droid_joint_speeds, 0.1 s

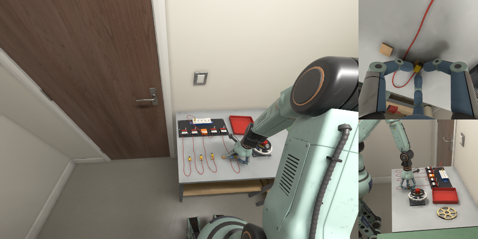R joints 23 28 125 9 20 60, 346 -152 7, 0 0 -100, -1 -100 0, 26, tips 0 -21 132, 18 10 133, -19 11 133. Torso joints 287. Base. Camera 51 205 688, 67 -4 -74, -6 -100 0

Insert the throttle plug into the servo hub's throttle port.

[0.00, -0.06, 0.01, -0.02, 0.04, 0.02, 0.81, 0.000, 0.000, 0.000, 0.000, 0.000, 0.000, 0.000, 0.000, 0.000, 0.000, 0.000, 0.000, 0.00]
